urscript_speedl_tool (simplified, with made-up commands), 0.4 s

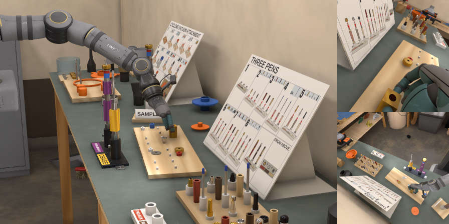R 9 526 1615, 35 94 4, 12 0 -99, 9, tips 14 23 91, 15 53 92, 6 37 56. Base. Camera 1339, 0 28 96, 100 1 0

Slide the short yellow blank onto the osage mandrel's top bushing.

speedl(in_tool([0.014, 0.034, -0.151, 0.02, 0.00, -0.06]), a=5)
rq_move(255)
set_thumb([0.000, 0.000, 0.000])
set_index([0.000, 0.000, 0.000])
set_middle([0.000, 0.000, 0.000])
set_base([0.000, 0.000, 0.000])
